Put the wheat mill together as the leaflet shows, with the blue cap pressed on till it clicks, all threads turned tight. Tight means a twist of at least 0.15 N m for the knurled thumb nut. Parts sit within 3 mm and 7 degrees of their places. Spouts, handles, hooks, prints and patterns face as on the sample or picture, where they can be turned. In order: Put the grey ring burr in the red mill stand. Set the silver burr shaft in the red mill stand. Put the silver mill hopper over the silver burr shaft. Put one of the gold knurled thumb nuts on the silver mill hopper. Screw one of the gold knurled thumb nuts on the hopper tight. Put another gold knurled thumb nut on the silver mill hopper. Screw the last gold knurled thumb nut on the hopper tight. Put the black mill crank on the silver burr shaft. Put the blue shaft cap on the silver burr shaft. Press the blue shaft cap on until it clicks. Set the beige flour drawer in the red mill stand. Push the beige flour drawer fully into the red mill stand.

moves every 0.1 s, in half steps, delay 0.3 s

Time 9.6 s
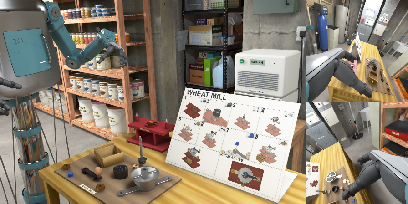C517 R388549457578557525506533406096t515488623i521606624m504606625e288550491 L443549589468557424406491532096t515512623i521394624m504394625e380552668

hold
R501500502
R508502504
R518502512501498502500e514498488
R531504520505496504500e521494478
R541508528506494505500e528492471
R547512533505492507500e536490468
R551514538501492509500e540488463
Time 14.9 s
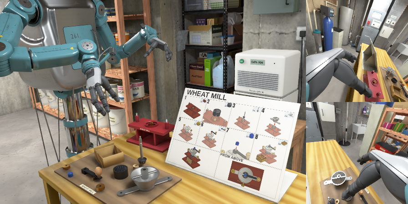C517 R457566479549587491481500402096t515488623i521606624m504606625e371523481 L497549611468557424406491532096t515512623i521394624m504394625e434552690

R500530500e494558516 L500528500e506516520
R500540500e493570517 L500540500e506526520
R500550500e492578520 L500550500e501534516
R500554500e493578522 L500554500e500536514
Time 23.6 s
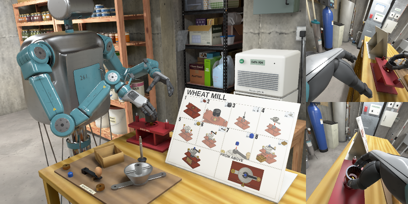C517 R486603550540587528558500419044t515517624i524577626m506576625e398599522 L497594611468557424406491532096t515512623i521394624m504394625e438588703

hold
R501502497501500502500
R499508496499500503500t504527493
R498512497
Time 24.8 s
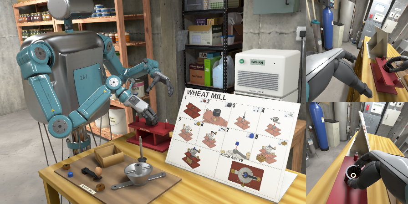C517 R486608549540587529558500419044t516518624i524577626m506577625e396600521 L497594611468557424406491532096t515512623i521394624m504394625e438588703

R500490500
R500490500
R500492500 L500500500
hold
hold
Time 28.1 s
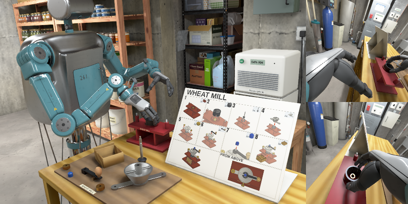C517 R486606549536590524558499419060t515509624i524584625m507584625e400599522 L497594611468557424406491532096t515512623i521394624m504394625e438588703

R490466412487476516500
R488474399485472517500
R488478394484470516500
R487484393484470516500e473456422
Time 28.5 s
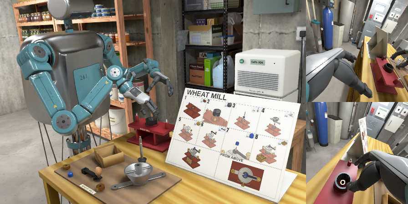C517 R485598537525594522568499427060t515509624i524584625m507584625e403593512 L497594611468557424406491532096t515512623i521394624m504394625e438588703

R487486393483470514500e469454424
R484488392482472513500
R483490395481472511500
R483494405482474510500
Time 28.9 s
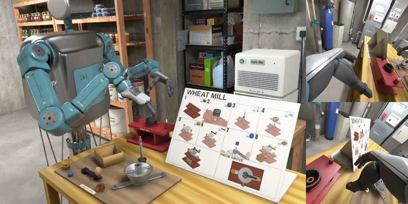C517 R481594515510598514582500443060t515509624i524584625m507584625e398584497 L497594611468557424406491532096t515512623i521394624m504394625e438588703

R485502418484478509500
R491512448489484505500
R496518476494492502500
R498514494
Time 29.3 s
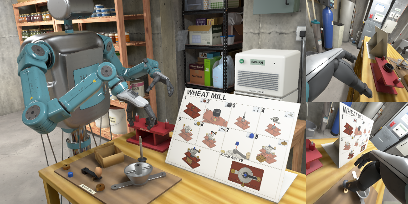C517 R478593494501600503592500460060t515509624i524584625m507584625e391577487 L497594611468557424406491532096t515512623i521394624m504394625e438588703

hold
R500502500500500500500
hold
R500500500
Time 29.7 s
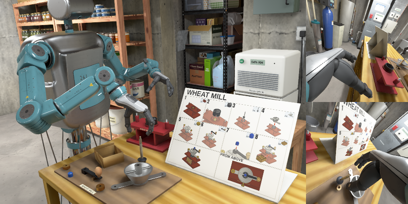C517 R477596491500600500593500463060t515509624i524584625m507584625e389576486 L497594611468557424406491532096t515512623i521394624m504394625e438588703

Rt500505500i500494500m500495500
Rt500511500i500489500m500489500
Rt500512500i500488500m500488500
Rt500511500i500488500m500488500
Rt500509500i500495500m500495500
Rt500503500i500496500m500495500
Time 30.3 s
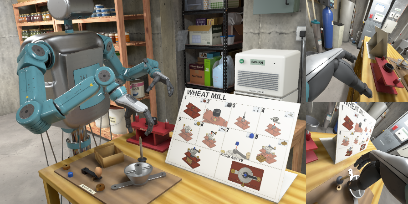C517 R477596491500600500593500463041t515518625i524574625m507574625e389576486 L497594611468557424406491532096t515512623i521394624m504394625e438588703

Rt500504500
Rt500505498i499496499m500496499
Rt500502500i500499500m500499500
hold
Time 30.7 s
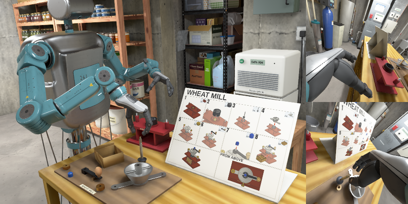C517 R477596491500600500593500463027t515525625i524567625m506567625e389576486 L497594611468557424406491532096t515512623i521394624m504394625e438588703

R500506500
R500514500
R499526503
R499536503
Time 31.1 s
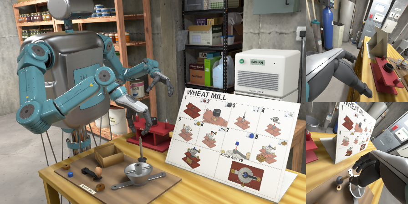C517 R477596491500600500593500463024t515527625i524566625m507566625e389576486 L497594611468557424406491532096t515512623i521394624m504394625e438588703

R500542500
R500544500
R500540500
R500532500
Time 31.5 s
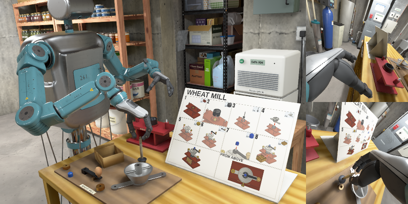C517 R477603491500600500593500463024t515527625i524566625m507566625e387579487 L497594611468557424406491532096t515512623i521394624m504394625e438588703

R500520500
R500510500
hold
hold
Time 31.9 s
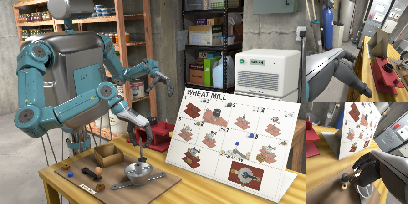C517 R477609491500600500593500463024t515527625i524566625m507566625e385581489 L497594611468557424406491532096t515512623i521394624m504394625e438588703

Rt500503500i500497500m500497500
Rt500506500i500495500m500495500
Ri500495500m500495500
Rt500505500i500494500m500495500
Rt500505500i500494500m500495500
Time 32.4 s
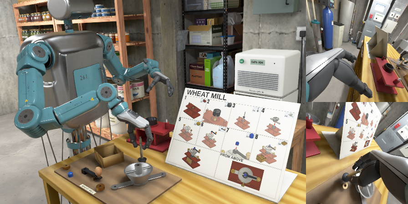C517 R477610491500600500593500463019t515530625i524564626m507563625e385581489 L497594611468557424406491532096t515512623i521394624m504394625e438588703

Rt500505500i500494500m500495500
Rt500505500i500494500m500495500
Rt500505500i500494500m500495500
Rt500503499i499498499m500499499
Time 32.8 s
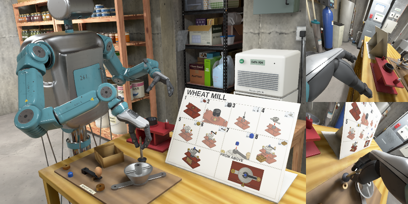C517 R477610491500600500593500463006t515536625i524556626m507557625e385581489 L497594611468557424406491532096t515512623i521394624m504394625e438588703

Rt501509497i498496498m499497498
Rt501515494i498494497m499494496
Rt501513495
R500498500t501510497m500494498
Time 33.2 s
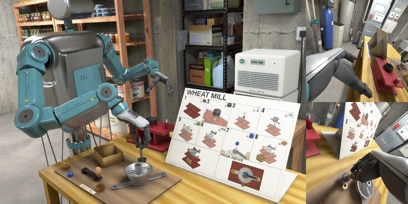C517 R477610491500600500593500463002t515538625i524554626m506555625e385581489 L497594611468557424406491532096t515512623i521394624m504394625e438588703

R500488500t501510497
R501474504
R505456521497504499500t501511496m500494497
R508444543497508499500
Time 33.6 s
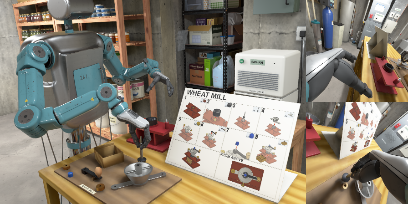C517 R477609491500600500593500463000t515540624i524553625m506555626e385581488 L497594611468557424406491532096t515512623i521394624m504394625e438588703

R514440566497510499500t501513495i498494497
R516442584498512501500t501514494i498493497m499493496
R516446593498514501500m499492496
R515450596499514498500
